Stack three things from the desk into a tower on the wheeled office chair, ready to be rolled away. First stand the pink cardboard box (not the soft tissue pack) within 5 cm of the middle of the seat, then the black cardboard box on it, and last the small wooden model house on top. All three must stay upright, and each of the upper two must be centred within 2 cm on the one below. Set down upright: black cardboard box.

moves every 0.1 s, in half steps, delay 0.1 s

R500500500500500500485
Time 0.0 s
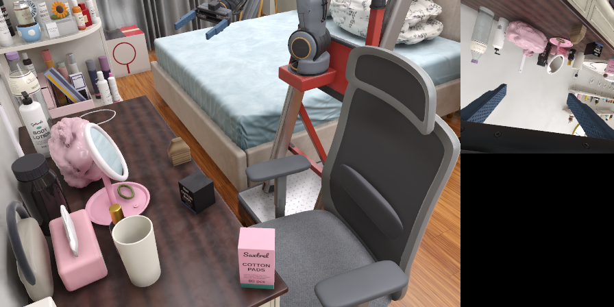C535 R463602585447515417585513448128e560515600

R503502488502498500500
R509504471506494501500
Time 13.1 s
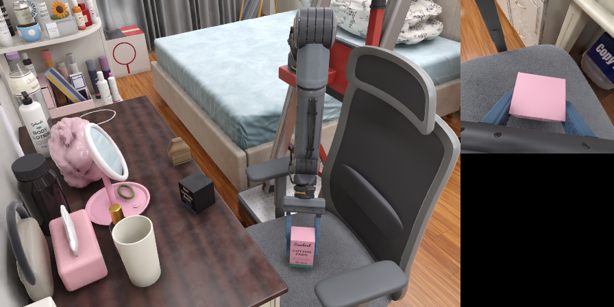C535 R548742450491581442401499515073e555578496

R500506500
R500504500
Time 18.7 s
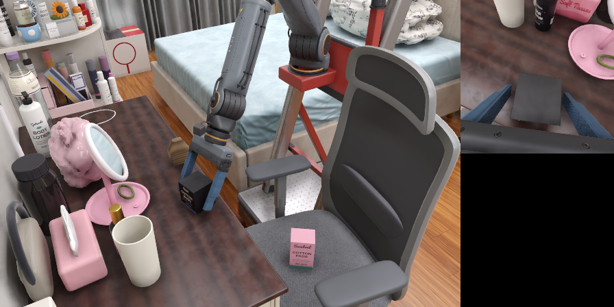C535 R469679447461585464432500573108e534540533

R498500500500500500461
hold
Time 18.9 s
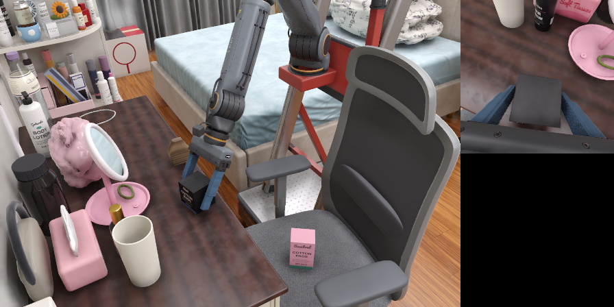C535 R468679447461585464432500573081e534540533

hold
hold
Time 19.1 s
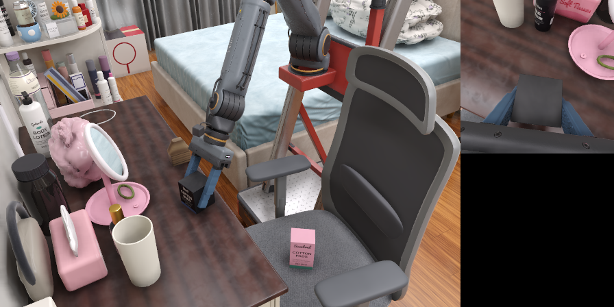C535 R468679447461585464432500573070e534540533

R500498500500500500493
R500484500
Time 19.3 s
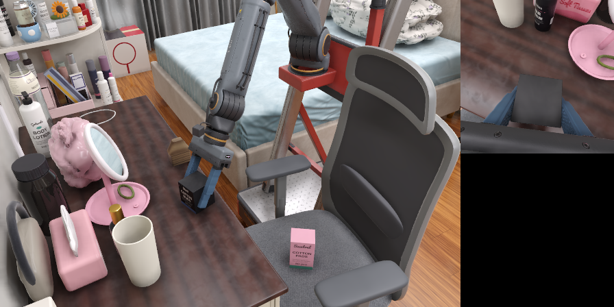C535 R468679447461585464432500573069e534540533

R500466500
R502450500
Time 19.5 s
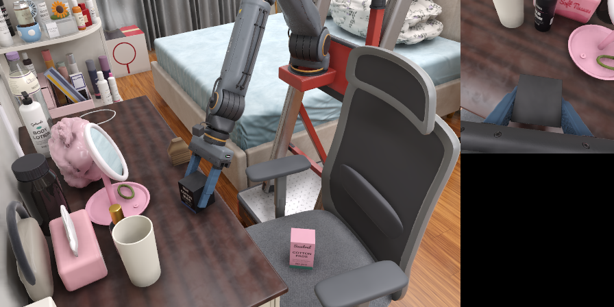C535 R468678447461585464432500573069e534540534

R500442500
R500446500
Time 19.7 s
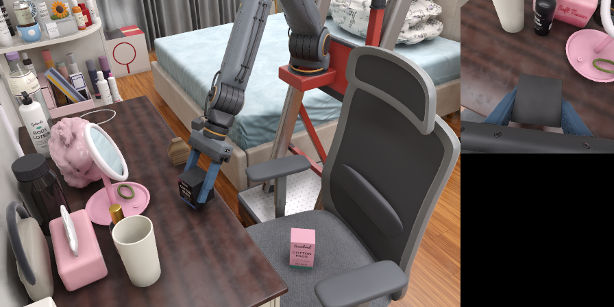C535 R468673447461585464432500573069e536537536

R500460502
R502478500
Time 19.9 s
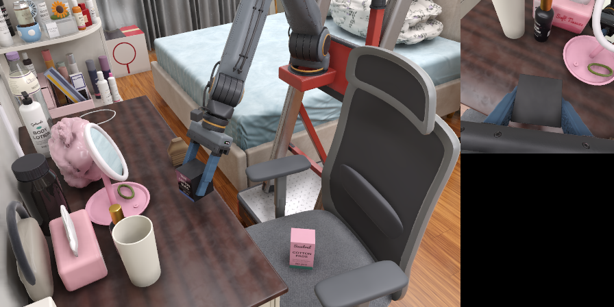C535 R468666447461585464432500573069e538534540

R500492500
hold
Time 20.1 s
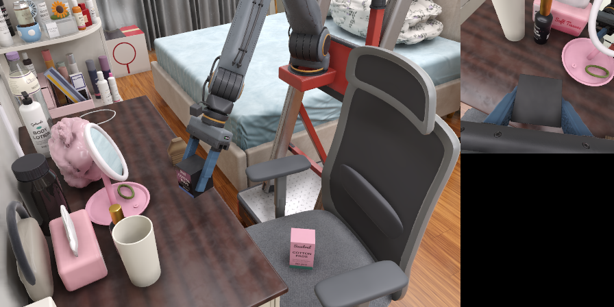C535 R469664447461585464432500573069e538534540

hold
R518494502500496500500
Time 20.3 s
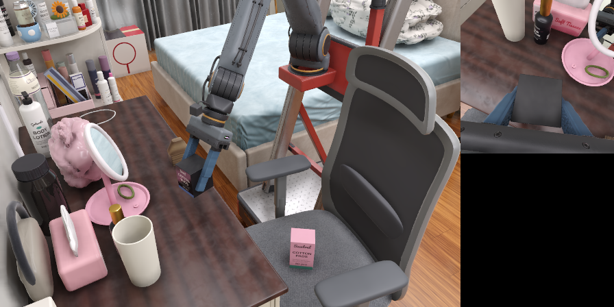C535 R468664447461585464432500573069e538534540

R538488502500492498500
R560486502498490498500
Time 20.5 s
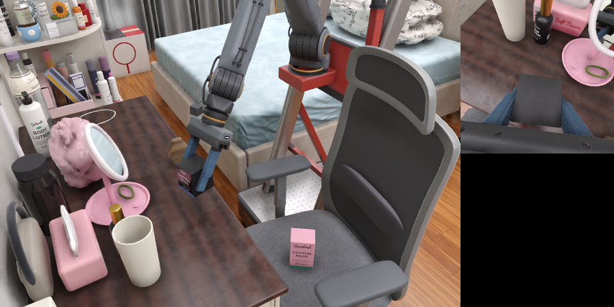C535 R471664447462585463430500572069e540532542

R576492501498486496500
R594502503499480494500
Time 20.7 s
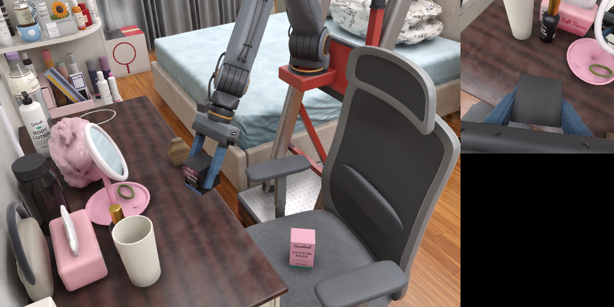C535 R475663447463585462429500570069e541531543

R608512505499476494500
R618526504498474496500
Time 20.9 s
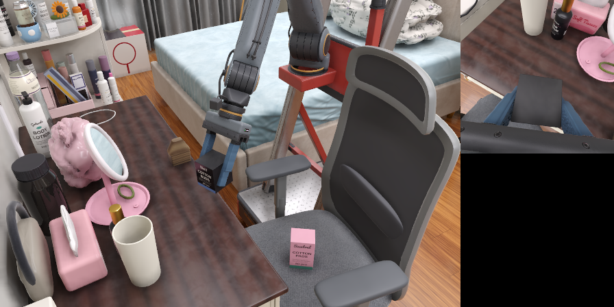C535 R488663448469585458423503563069e547528546

R622538504500470498500
R618552502500468500500
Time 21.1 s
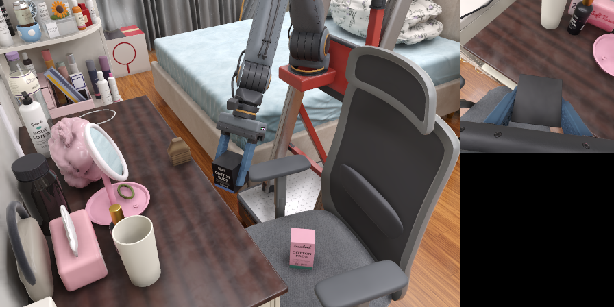C535 R500666448474586455417504555069e550527546

R614562503500466500500
R610574503500464502500
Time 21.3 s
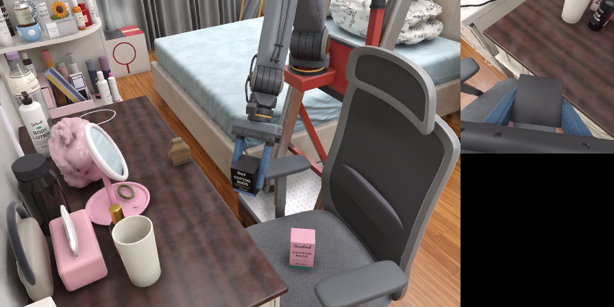C535 R509669448478586453412503548069e551527545

R608580505500466502500
R600588504498472502500
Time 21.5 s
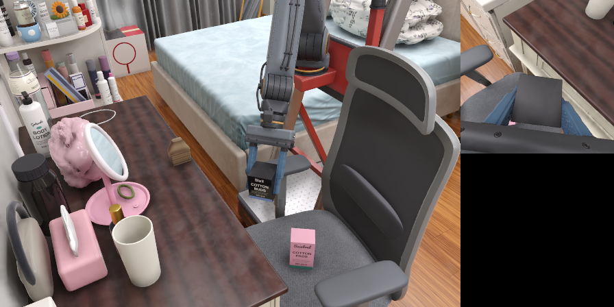C535 R523678449485586450406503533069e553530539

R590590503498478502500
R576590503500484500500
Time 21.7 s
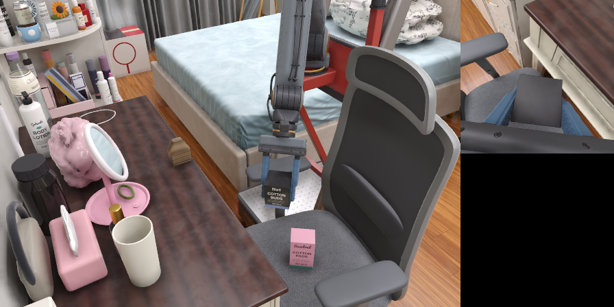C535 R531685449488585449403502526069e554532536

R564586504500490500500
R548578503500492502500
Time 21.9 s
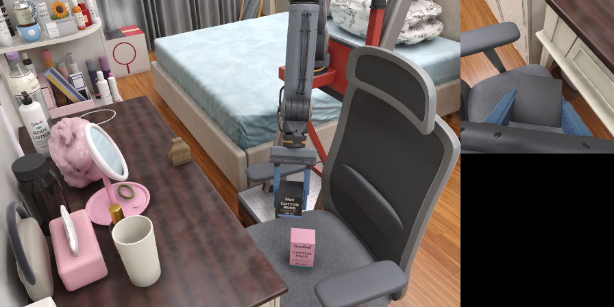C535 R539695450491585448402502520069e555537528

R538570502500494504500
R526560503500496502500
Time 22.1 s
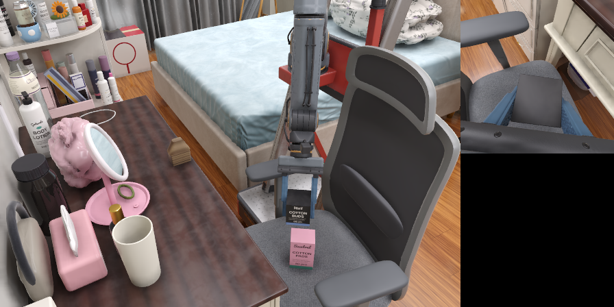C535 R545703450492585448401501517069e557542521

R516554502
R506544501
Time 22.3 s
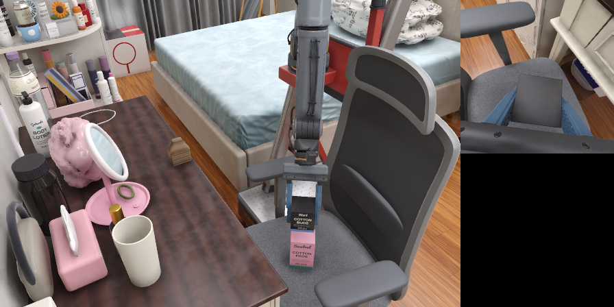C535 R548712450492585448401500516069e558550514

R502532500
R500518500
